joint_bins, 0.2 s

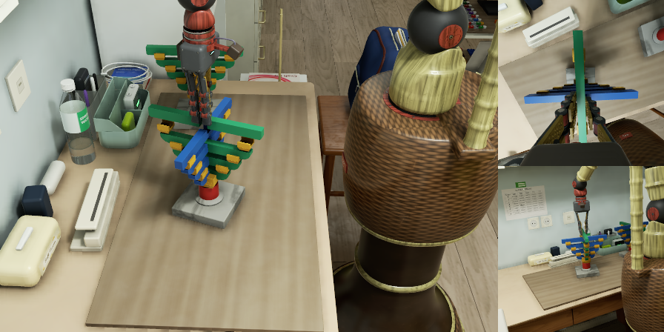R joints -10 9 28 97 0 46 33, 554 94 286, 0 0 -100, -39 -92 0, 17. Torso joints 263. Camera 493 1158 955, -3 -79 -61, -100 4 0

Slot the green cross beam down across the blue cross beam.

128 128 128 128 128 127 128 0 128
